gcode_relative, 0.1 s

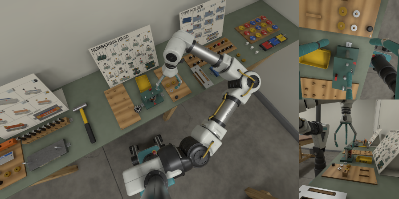R 459 -259 152, 0 0 -100, -97 23 0, 108, tips 0 -60 200, 53 30 200, -53 30 200. Camera 141 -29 869, 34 -12 -93, -35 -94 0

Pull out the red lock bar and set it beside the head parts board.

G91 G1 X0.5 Y6.8 Z-0.6 A0.0 B0.0 C1.4 S87.6
M100 (thumb) 0.0 3.9 0.0
M100 (index) -3.3 -2.0 0.0
M100 (middle) 3.3 -1.9 0.0
